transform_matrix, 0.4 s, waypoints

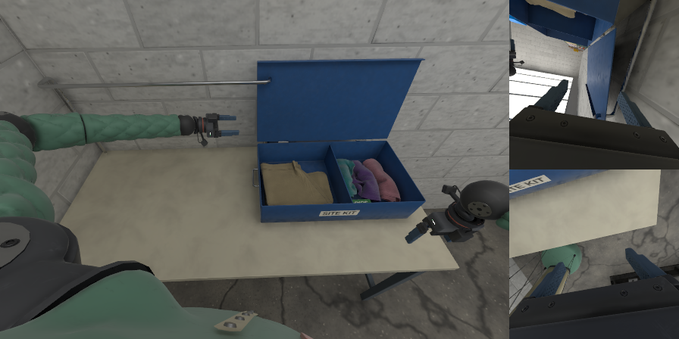R 561 -369 242, 0 0 -100, 38 -93 0, 110. L 814 368 282, 50 -86 -13, 86 50 0, 91. Base. Head 20 49. Camera 135 27 860, 61 23 -76, 34 -94 0
right matrix: 0.925 0.380 -0.002 0.561 0.380 -0.925 0.002 -0.369 -0.001 -0.002 -1.000 0.242; gripper: 0.110
left matrix: -0.065 0.863 0.500 0.814 0.116 0.505 -0.855 0.368 -0.991 0.003 -0.133 0.282; gripper: 0.091
base: 0.000 0.000 0.000
head: 0.351 0.851

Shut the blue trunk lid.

right matrix: 0.925 0.380 -0.002 0.561 0.380 -0.925 0.002 -0.369 -0.002 -0.002 -1.000 0.242
left matrix: -0.090 0.895 0.437 0.784 0.198 0.446 -0.873 0.358 -0.976 0.008 -0.218 0.234; gripper: 0.099
base: 0.000 0.000 -0.001
